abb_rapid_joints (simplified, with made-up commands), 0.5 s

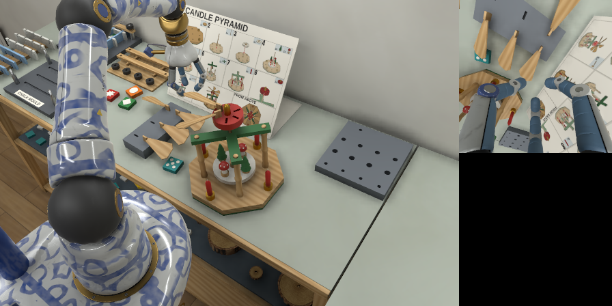R joints -44 56 -30 68 26 63 16, 574 274 157, 0 -3 -100, 100 -3 0, 36, tips 0 -26 147, 23 13 147, -22 13 146. Torso joints 566. Base. Camera -89 -444 879, 52 46 -72, 60 -80 -8
MoveAbsJ [-44.5,56.1,-29.8,67.8,25.7,63.4,15.8], v10, fine, tool0;
g_MoveTo 36.3;
Set_thumb [0.0,-26.2,146.6];
Set_index [22.7,13.4,146.6];
Set_middle [-22.4,12.8,146.4];
Set_torso [566.1];
Set_base [0.0,0.0,0.0];

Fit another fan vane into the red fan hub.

MoveAbsJ [-47.6,70.0,-28.9,50.9,28.5,66.0,25.8], v300, fine, tool0;
g_MoveTo 36.0;
Set_thumb [0.0,-25.7,146.6];
Set_index [22.0,13.1,146.7];
Set_middle [-22.5,12.4,146.4];
Set_base [0.2,0.0,0.0];
